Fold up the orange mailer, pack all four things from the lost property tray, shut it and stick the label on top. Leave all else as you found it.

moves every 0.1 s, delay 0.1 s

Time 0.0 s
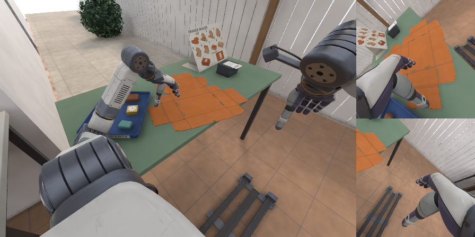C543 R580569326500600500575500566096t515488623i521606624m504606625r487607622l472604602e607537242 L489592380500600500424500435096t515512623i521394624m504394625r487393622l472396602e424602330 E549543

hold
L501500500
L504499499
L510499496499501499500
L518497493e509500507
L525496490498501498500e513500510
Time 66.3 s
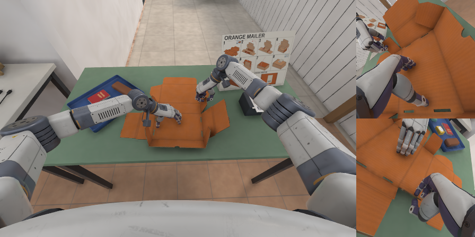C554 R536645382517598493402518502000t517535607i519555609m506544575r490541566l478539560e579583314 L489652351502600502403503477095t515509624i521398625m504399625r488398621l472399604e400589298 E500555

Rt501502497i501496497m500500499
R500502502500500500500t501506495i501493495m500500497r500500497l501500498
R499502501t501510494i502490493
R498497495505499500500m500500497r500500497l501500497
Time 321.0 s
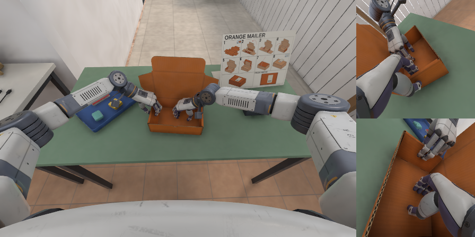C554 R507651359500600501406500534041t515520624i521576625m504576625r488578622l472581609e595578309 L468643360512599499401512507014t516464622i523435625m507435625r490458559l478459553e397585298 E500555

L502501501500500505500t501485495i499511497m499510497
L503501501500500505500t501483494i499511497
L503502501500500505500i499511497r499500499l500500499
L503503501500500505500t501488496i499507498m500506498r500500499
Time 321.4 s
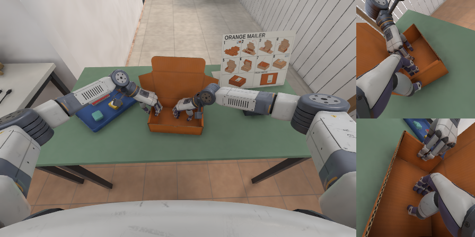C554 R507651360500600501406500534041t515520624i521576625m504576625r488578622l472581609e595578309 L469642360505600499400506507013t516465623i524437625m506437625r490458559l478459553e398583300 E500555

L503504501500500506500t500497499i500501500m500501500l501500500
L504506500500500507500t500500499i500498500m500498500r500500501l500500501
L505511500501501512500t500502499i500496500m500496500r500500501
L506517500501501514500t500499500i500499500m500499500
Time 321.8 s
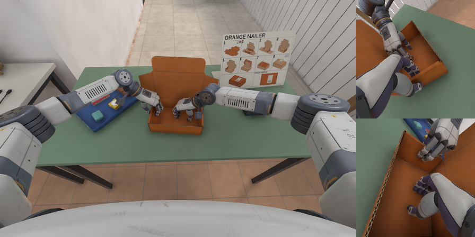C554 R507652360500600501406500534042t515520624i521576625m504576625r488578622l472581609e595578310 L470643360497600500400497506018t515468623i524436625m506435625r490458559l478459553e400582302 E500555

L506519501500500511500t500499500i500498500m500498500
L504518501
L501514501
L499510501500500500500t500493499i499502500m500501500r500502508l501502506
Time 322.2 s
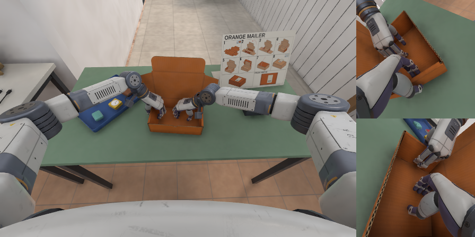C554 R507652360500600501406500534041t515520624i521577625m504577625r488578622l472581609e594578310 L471648360485599501401485507027t515474624i524432625m506432625r490457558l478459554e403582305 E500555

L497507501t501483496i499507498m500506498r500502506l501502504
L497506501499500499500t503473492i498512497m500510497r500501502l501500500
L497506501t504465487i498514496m500513495r500500498
L497506501t504466486r500499498
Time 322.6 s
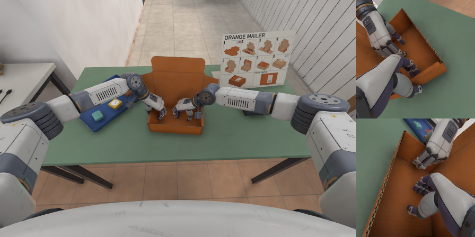C554 R507651360500600501406500534041t515520624i521577625m504577625r488578622l472581609e594578310 L471649360485599502401484507023t515473625i523435625m506434624r490458561l479460556e403582305 E500555

L496506501499499498500r500499498l500499498
Lr499499498
L496505501499499498500t503467487l500499498
L496505501l500499498
